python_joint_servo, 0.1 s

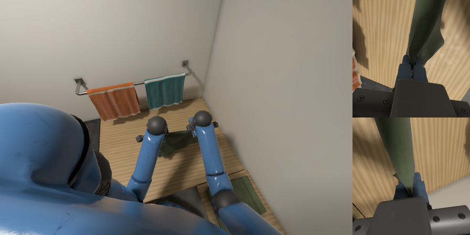R joints -38 25 92 0 -96 -91, 524 129 883, 27 21 -94, 73 59 34, 11. L joints 2 -6 137 -12 -114 -60, 401 274 906, 26 21 -94, -73 -60 -33, 8. Torso joints 796. Base. Head 25 52. Camera 99 32 1555, 56 26 -79, 42 -91 0
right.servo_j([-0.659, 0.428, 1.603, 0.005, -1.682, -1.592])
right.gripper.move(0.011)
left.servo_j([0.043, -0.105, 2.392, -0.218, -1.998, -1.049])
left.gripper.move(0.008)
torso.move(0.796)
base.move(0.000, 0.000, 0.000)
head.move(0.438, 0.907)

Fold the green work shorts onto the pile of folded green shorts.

right.servo_j([-0.645, 0.396, 1.681, -0.024, -1.712, -1.529])
right.gripper.move(0.006)
left.servo_j([0.020, -0.088, 2.404, -0.207, -1.991, -1.109])
left.gripper.move(0.005)
head.move(0.436, 0.906)
